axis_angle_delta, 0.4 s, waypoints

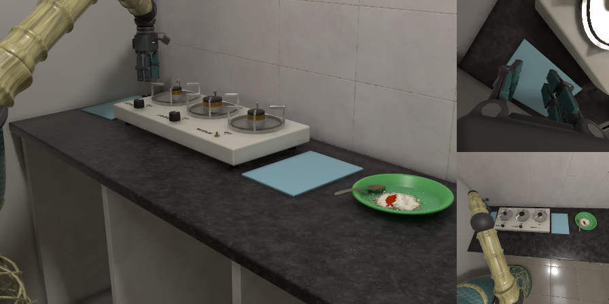R 838 235 120, -1 0 -100, -89 -45 1, 49. Base. Camera -346 -1612 597, 61 72 -34, 76 -65 -2

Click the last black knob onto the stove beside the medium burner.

position: 2.6 5.9 -5.4; rotation: 0.05 -0.10 0.99 3.3
